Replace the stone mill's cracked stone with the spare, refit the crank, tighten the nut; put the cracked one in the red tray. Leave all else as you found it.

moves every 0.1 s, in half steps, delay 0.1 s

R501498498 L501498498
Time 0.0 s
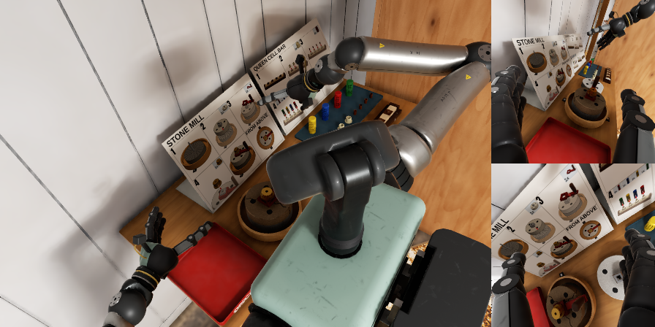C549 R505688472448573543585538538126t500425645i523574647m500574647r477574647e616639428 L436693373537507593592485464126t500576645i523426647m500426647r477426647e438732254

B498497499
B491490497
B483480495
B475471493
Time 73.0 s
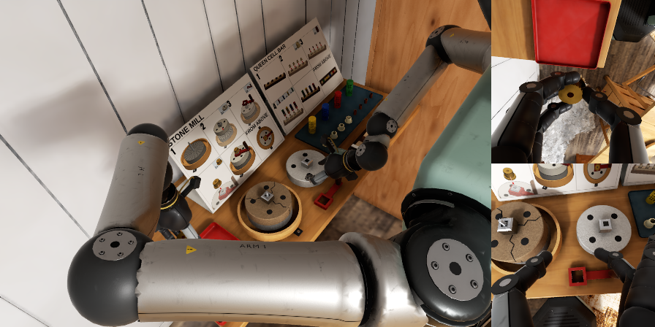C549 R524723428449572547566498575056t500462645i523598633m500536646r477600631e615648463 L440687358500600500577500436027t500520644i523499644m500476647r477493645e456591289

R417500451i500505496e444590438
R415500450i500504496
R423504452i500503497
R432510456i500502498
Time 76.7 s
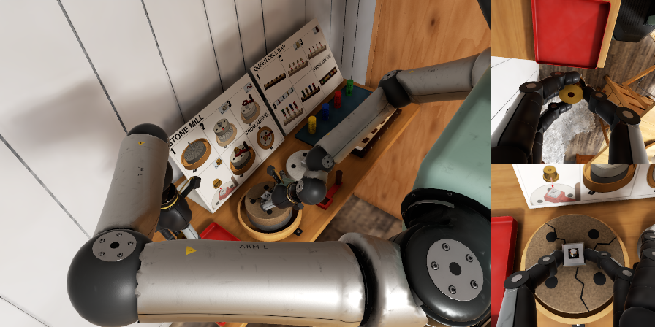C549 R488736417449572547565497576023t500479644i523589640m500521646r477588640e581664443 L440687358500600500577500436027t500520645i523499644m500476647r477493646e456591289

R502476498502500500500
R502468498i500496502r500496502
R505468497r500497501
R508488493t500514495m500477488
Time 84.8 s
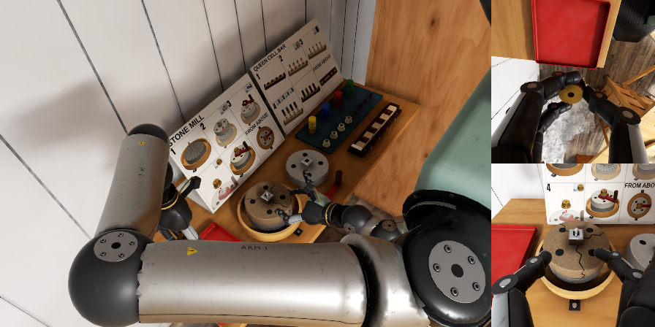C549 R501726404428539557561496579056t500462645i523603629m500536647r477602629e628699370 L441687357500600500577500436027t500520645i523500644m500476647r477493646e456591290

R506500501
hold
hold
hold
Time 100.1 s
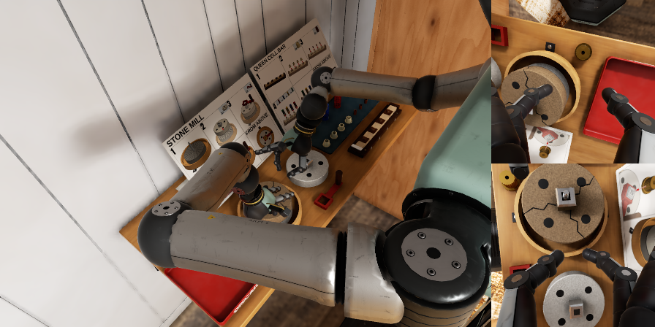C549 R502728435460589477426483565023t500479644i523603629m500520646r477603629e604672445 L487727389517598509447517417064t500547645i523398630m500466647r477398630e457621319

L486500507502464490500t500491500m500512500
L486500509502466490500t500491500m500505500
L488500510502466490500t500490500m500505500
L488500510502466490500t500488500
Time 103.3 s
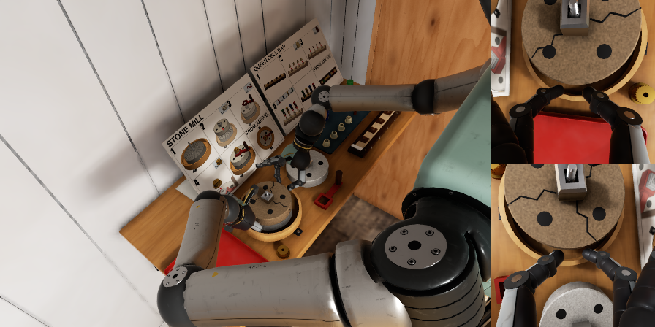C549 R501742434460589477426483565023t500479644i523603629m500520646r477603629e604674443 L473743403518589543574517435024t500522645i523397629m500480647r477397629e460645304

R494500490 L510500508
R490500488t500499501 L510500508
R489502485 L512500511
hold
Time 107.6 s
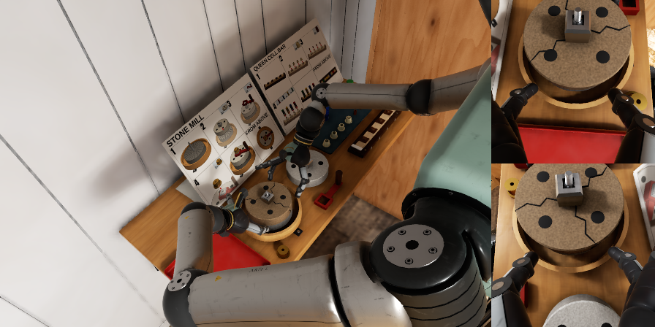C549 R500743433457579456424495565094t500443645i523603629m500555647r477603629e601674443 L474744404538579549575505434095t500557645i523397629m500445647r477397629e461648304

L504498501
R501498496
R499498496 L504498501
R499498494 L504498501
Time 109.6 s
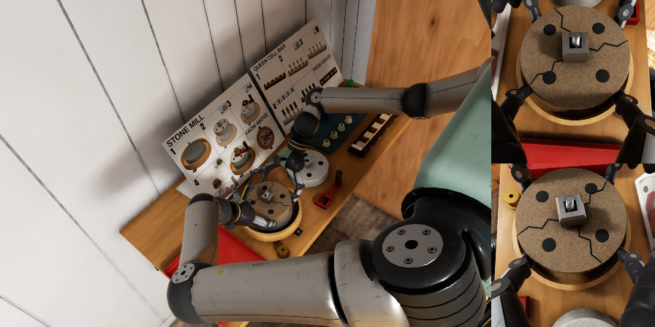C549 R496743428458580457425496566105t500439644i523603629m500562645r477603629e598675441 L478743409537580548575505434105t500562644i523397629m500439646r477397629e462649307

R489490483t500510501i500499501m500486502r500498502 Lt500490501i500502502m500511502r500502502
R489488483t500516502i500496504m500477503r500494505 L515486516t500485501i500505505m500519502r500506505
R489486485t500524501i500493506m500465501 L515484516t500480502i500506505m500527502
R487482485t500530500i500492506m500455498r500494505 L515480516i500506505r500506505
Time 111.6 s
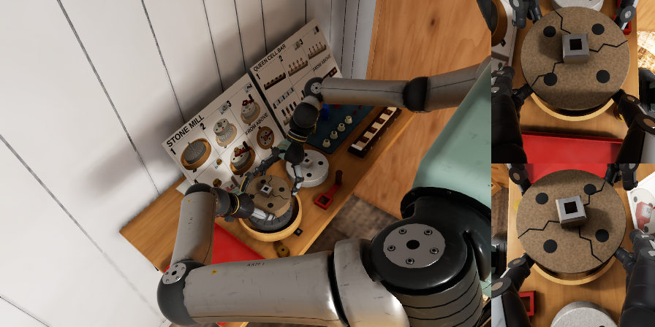C549 R496733428458580457425496566103t500440645i523578645m500561646r477580645e599672444 L479734409536580547576504435104t500562644i523419645m500440646r477422645e460644306

R485464482r500499500e488486510 L516462518
R485470482e486486507 L516468518
R485476482 Li500502501
hold
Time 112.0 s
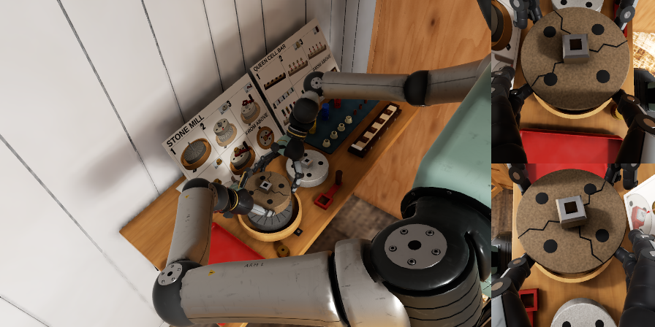C549 R496729428458580457425496566103t500440645i523577645m500561646r477578645e600669447 L478729409536580547576504435104t500562644i523420644m500440646r477422645e459642305

hold
hold
R486486479 L519484517
L521482517
R484478478 L520476519
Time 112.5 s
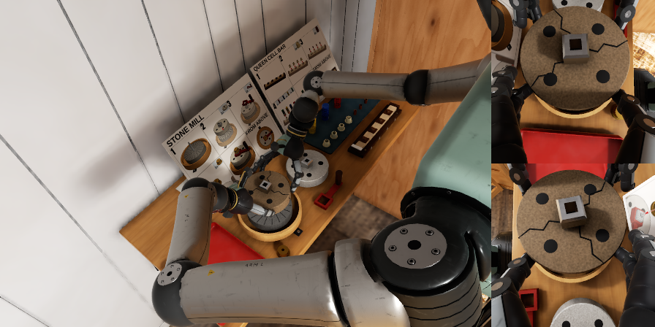C549 R496729428458580457425496566103t500440645i523577645m500561646r477578645e599668447 L478729409536580547576504435104t500562644i523422645m500440646r477422645e459642305

R484468478 L522468519
R484458478e484484509 L522458519
R483454476e484476515 L521452517
R478456470e479482510 L516454512
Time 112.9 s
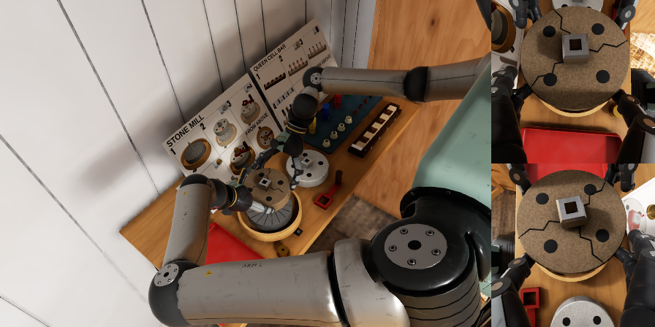C549 R496724428458580458425496566103t500440645i523577645m500561646r477578645e600667449 L478725409536580547576504435104t500562644i523422645m500440646r477422645e458640304

R471464463 L509464504
R464474451 L499474494
R455480443 L491480486
R451484436 L488484479
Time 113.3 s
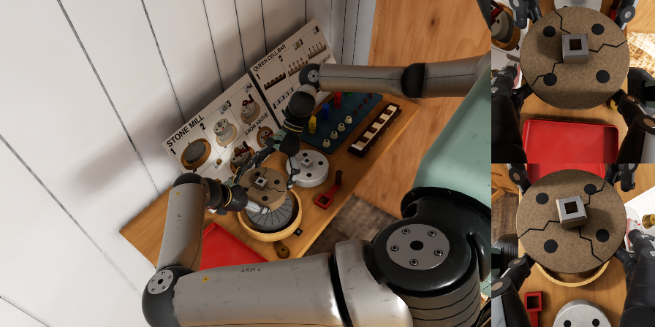C549 R492721424458580458425496566103t500440645i523577645m500561646r477578645e597665450 L475721405536581547576504435104t500562644i523422645m500440646r477422645e457638300

R449486433 L485486476e496488483
R449486433 L485486476
R449484433 L485484476
R449484433 L485486476
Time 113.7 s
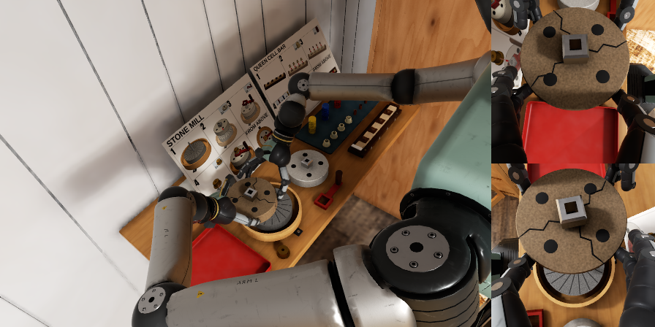C549 R484721415458580458425496566103t500440645i523577645m500561646r477578645e590666446 L467721395536580547576504435104t500562644i523422645m500440646r477422645e456635293

R451484434 L486486479
R454484439 L490486481
R459484444 L495486487
R467484454 L503488497
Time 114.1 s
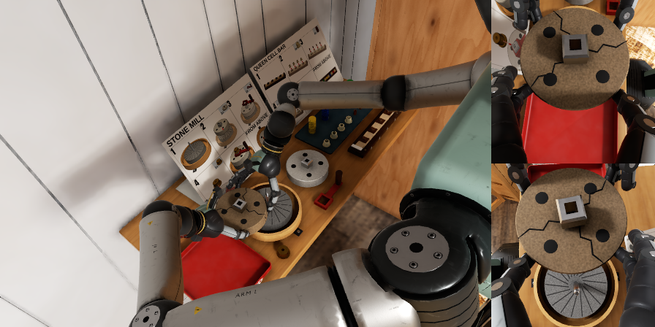C549 R477721406458580458425495566103t500440645i523577645m500561646r477578645e582667442 L459721386536580547576504435105t500562644i523422645m500440646r477422645e456634286

R474482461 L509488506
hold
L520486519
R487484477
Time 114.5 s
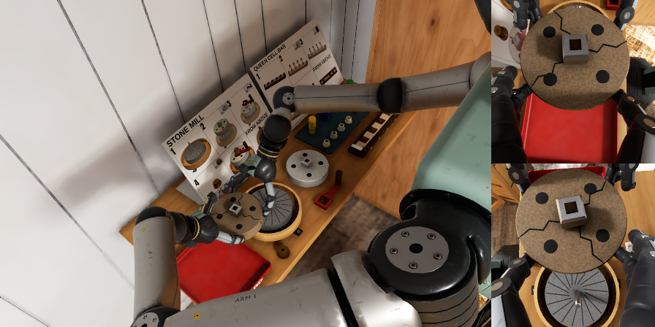C549 R475721403458580458425495566103t500440645i523577645m500561646r477578645e579667440 L457721384536580547576504435104t500562644i523422645m500440646r477422645e456633283

R487484477
hold
R484484472 L517488516
R477484464 L512488509
R471484457 L504488499
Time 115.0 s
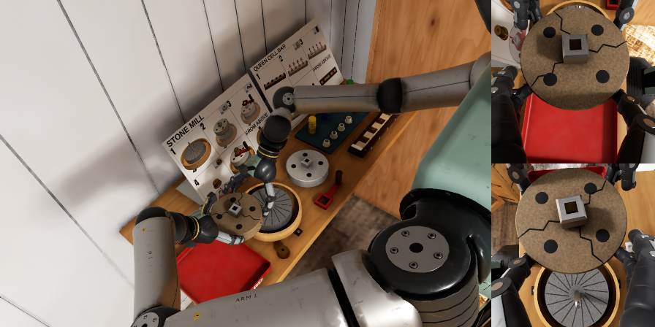C549 R474721402458580458425495566103t500440645i523577645m500561646r477578645e579667440 L457721383536580547576504435104t500562644i523422645m500440646r477422645e456633283

R464486449 L498490491
R458490441 L491496484e501494496
R453494434 L486502479
R453502434 L486506479
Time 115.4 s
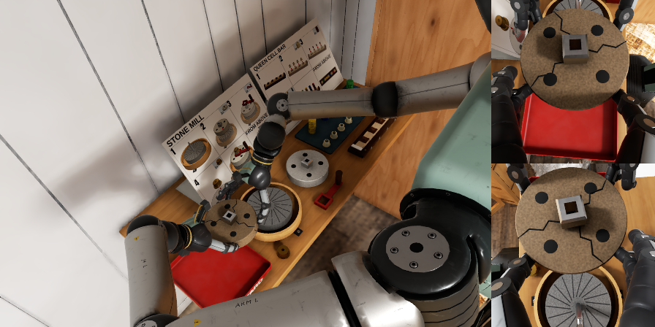C549 R469722396458580458425495566103t500440645i523577645m500561646r477578645e574667436 L452722377536580547576504435104t500562644i523422645m500440646r477422645e456632280

R457510437 L490514481
R460518442 L493522486
R461522444 L494530490
R465526445 L497534493
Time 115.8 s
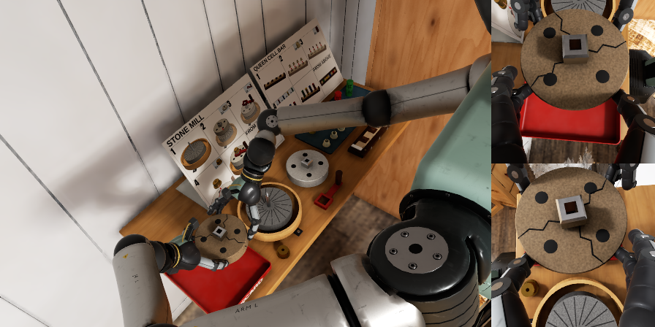C549 R462727388458580458425495566103t500440645i523577645m500561646r477578645e567667429 L445727368536580547576504435104t500562644i523422645m500440646r477422645e457633278

R465528447 L499536494
R467530447 L501538496
R470530452497500505500 L502538500506502499500
R477530458 L508540508
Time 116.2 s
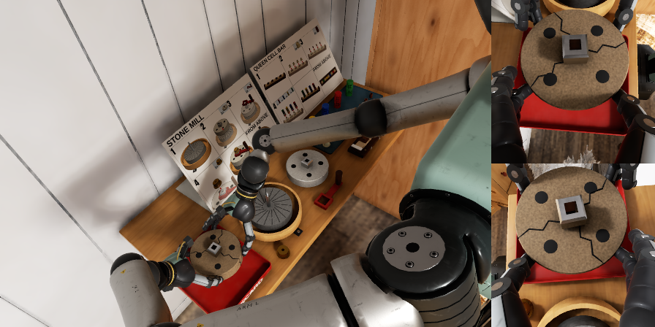C549 R457738381458580458425496566103t500440645i523577645m500561646r477578645e562668421 L439738362536580547576504435104t500562644i523422645m500440646r477422645e458637280

R483530465 L515540516
R486524472 L520534523
R487516475 L523526526
R488506473 L523516526
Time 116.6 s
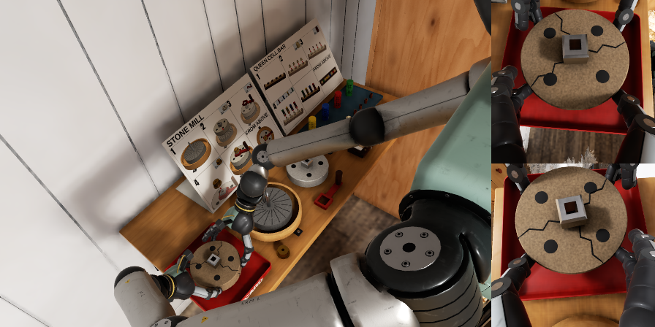C549 R455748379458580458425495566103t500440645i523577645m500561646r477578645e559669415 L438748360536580548576504435104t500562644i523422645m500440646r477422645e459642284

R488498473 L521508525
R488494473 L521504523
R490494473 L523504524t500483501m500523501
R490492473 L523504526i500499499r500499500
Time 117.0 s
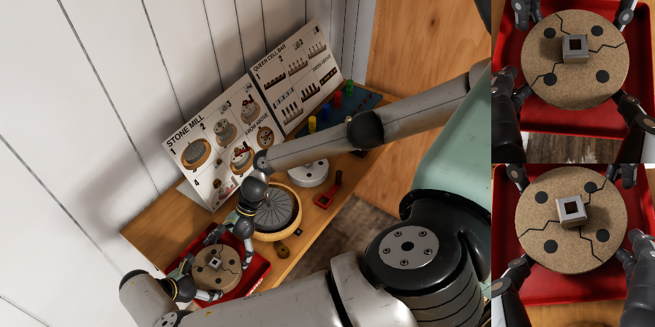C549 R455753379458580458425495566103t500440645i523577645m500561646r477578645e557669412 L438753360536580547576504435104t500562644i523422645m500440646r477422645e460645287

R490494473 L523500528
R489494475 L523496528i500498499r500498499
hold
L523496528
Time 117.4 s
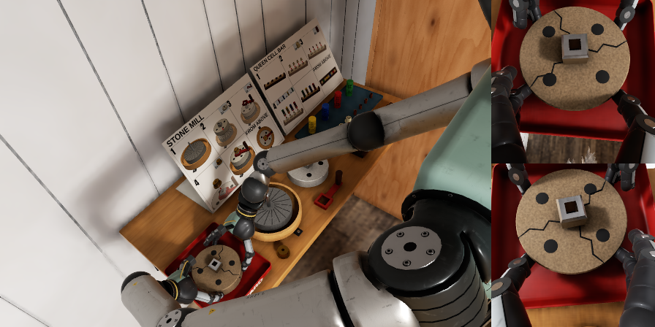C549 R455753379457580458425495566103t500440645i523577645m500561646r477578645e556668411 L438755359536580548576505435105t500561644i523421645m500439645r477421645e460646288

hold
R491494475 L523496526
R494496480 L518496518
R497496487 L512496511
R503498495 L506496501
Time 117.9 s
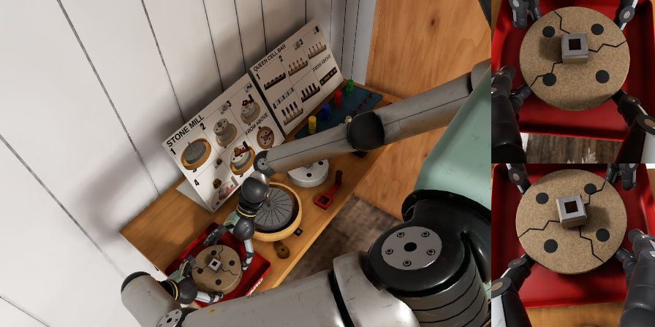C549 R455753379457580457425495566102t500441645i523577645m500561646r477578645e556668412 L437755359536580548576505435105t500561644i523420644m500439645r477420644e460646288

R508498502t500530499m500456497 L499496494
R510492502t500525500m500465498 L494492489e496492507
R512480503t500515500m500481499r500499500 L494484489
R510456500t500505500m500493500e512496529 L501464494t500488501
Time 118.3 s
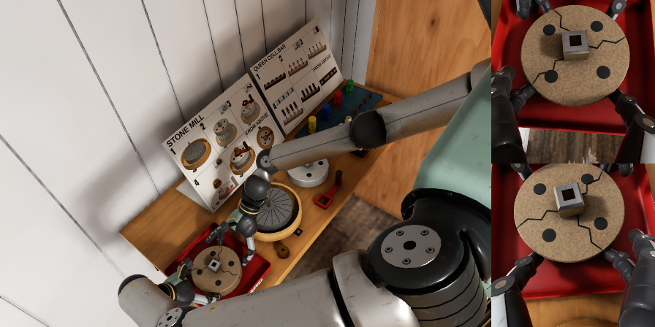C549 R457754381457579457425495566072t500453645i523577645m500543647r477578645e559670414 L436754357537579549575505435093t500556645i523420644m500445646r477420644e460646288

R508434502t500495500m500506500e513492536 L510442502m500513501
R514422511t500490500i500503499m500512500r500503499 L517424514t500494500m500506500
R530428531t500490499i500520488m500513499r500521488 L525424524t500506499i500482489m500488499r500481488
R544448551t500490499m500512499 L541444546t500510499m500484499
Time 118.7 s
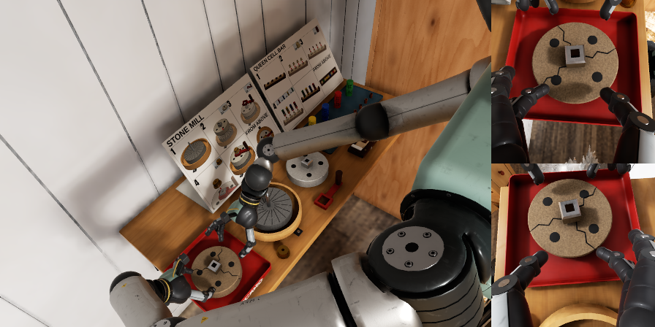C549 R459742383457579457425495566069t500455646i523578645m500542648r477577645e564670422 L436743357537579549575506435068t500546646i523420644m500460647r477420644e458639281

R537476543t500491499m500509499r500517489 L534472540i500484489r500482488
Ri500510493r500510492 Lt500507500i500489491m500493500r500490492
R502498500i500507495r500507495
Ri500505496
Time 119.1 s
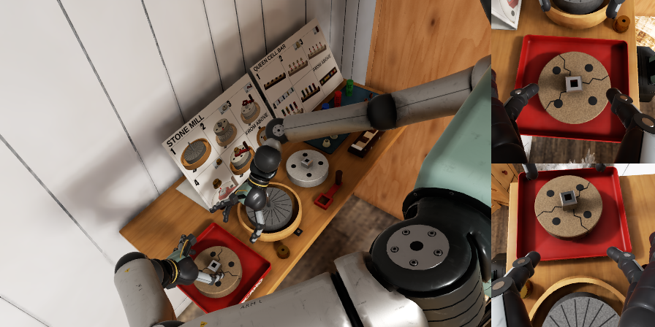C549 R465736390456579457425495566091t500444645i523597633m500554647r477598633e571670429 L442736365537579549575505434093t500556645i523402633m500446646r477401632e458637279

Li500498499
hold
Ri500503498
R505498503 L505496503
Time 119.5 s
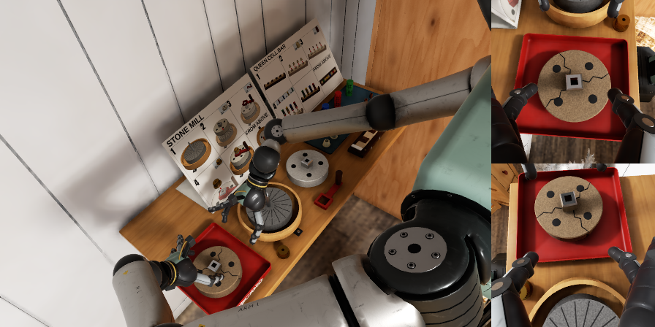C549 R465736390457579457425495566094t500443645i523600632m500555647r477603629e571670429 L441736364537579549575505434095t500557645i523396628m500445647r477398629e458637279

R514496511i500503497 L514496511i500499499
R525494524i500501499 L525494524
R545492547 L543492546
R559490564500500502500 L559490566
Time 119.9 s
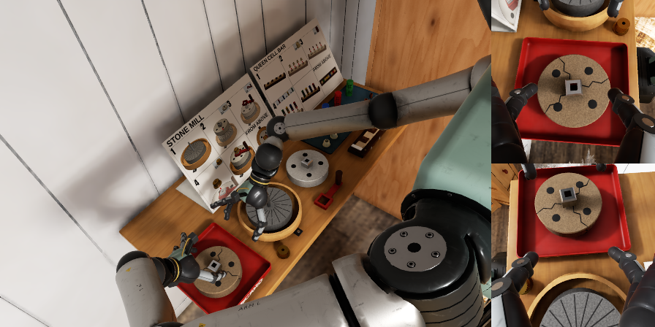C549 R467735393457579457425495566094t500443645i523603629m500555647r477603629e573670431 L444736367537579549575505434095t500557645i523399630m500445647r477398629e458637280

R569494579 L569492579
R572496584 L570496583
R573496584 L572498584e500514557
R572498584 L570498583
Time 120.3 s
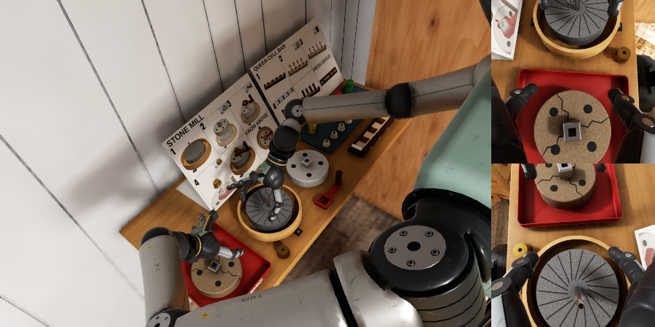C549 R481734409456579457425494566094t500443645i523603629m500555647r477603629e587671440 L457735383537579549575505434095t500557645i523399630m500445647r477398629e458641287

R570498583 L570496583
R571498586 L572498584
R573498584e550474534 L572498584
R573498586 L572498584
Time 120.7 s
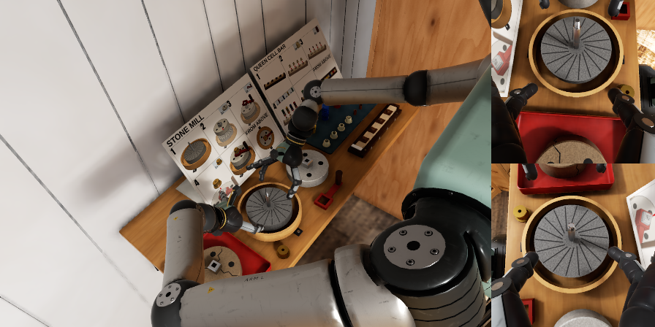C549 R496734428456579456425495566094t500443645i523603629m500555647r477603629e601668448 L472735402537579549575505434095t500557645i523399630m500445647r477398629e459644299

R571498586 L570498583500500500500
R572498584 L572498584e524508585
R570498581 L570498583e530508585
R570498581 L568496583e537512582
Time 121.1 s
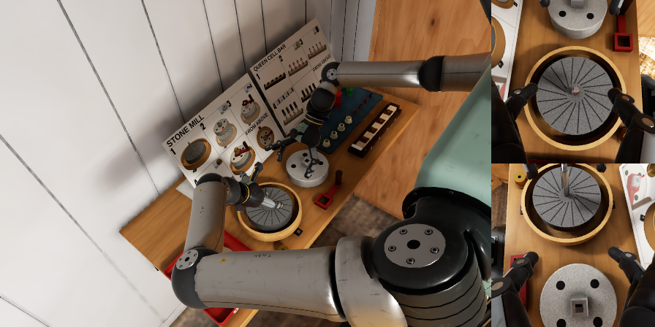C549 R511734447456578456425495566094t500443645i523603629m500555647r477603629e612662454 L488735421538579549575505434095t500557645i523399630m500445647r477398629e464648316

R570498581 L570500579e544512586
R568502581e511462523 L568504579e550510587
R562516571e498466520 L560516571e556512580
R554526561502500500500 L552526559
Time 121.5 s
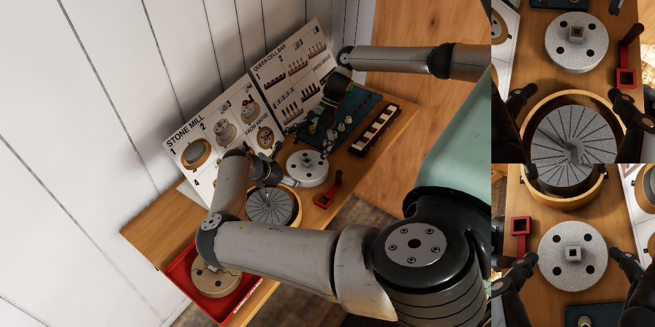C549 R526735466456578456425495566094t500443645i523603629m500555647r477603629e617656459 L503736439538579549575505434095t500557645i523399630m500445647r477398629e473650334

R536526539 L534526538
R521522517 L520522519
R507510504 L507510504
hold
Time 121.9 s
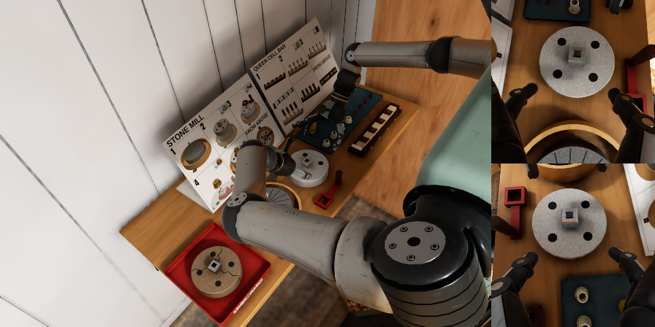C549 R535741476456578456425494566094t500443645i523603629m500555647r477603629e615653460 L511741450537579549575505434095t500557645i523399630m500445647r477398629e483653345

hold
L501498496
R501502494 L500502498
R500512492 L501514496
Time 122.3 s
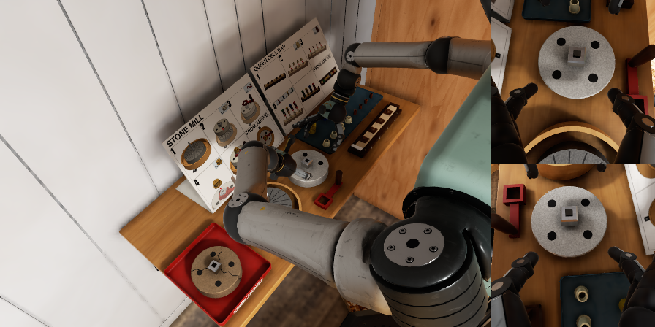C549 R535741477456578456425494566094t500443645i523603629m500555647r477603629e615653460 L511742450537579549575505434095t500557645i523399630m500445647r477398629e483654345

R496528489500500498500 L501528494
R493548484 L501546494
R493556484 L503556495
R497548487 L503548497
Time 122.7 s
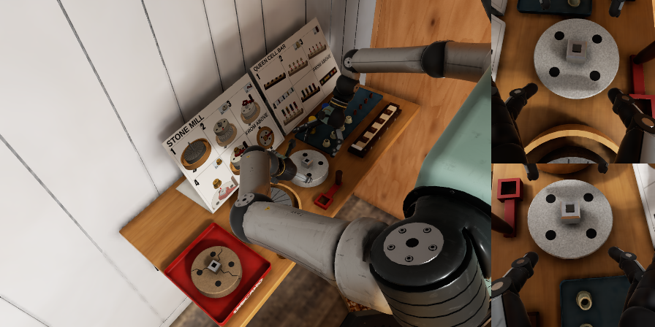C549 R534748475456579456425495566094t500443645i523603629m500555647r477603629e611656458 L511748450537579549575505434095t500557645i523399630m500445647r477398629e486656346

R496530491 L504532501
R494514488 L509512504
R491502484 L513502505
R488496481 L515496507
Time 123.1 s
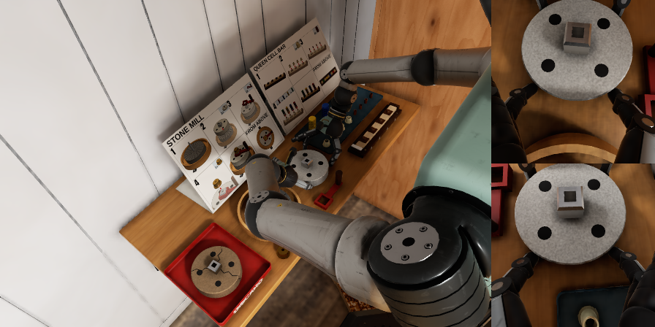C549 R533756473456579456425495566094t500443645i523603629m500555647r477603629e605659456 L512756450538579549575505434095t500557645i523399630m500445647r477398629e493660350

R486494479 L518492510t500499500
R483494476 L522490513t500498500
R483496476t500503501m500494501 L523488515502502498500t500497500
R482496478t500506501m500493502 L522490513t500495501i500499499
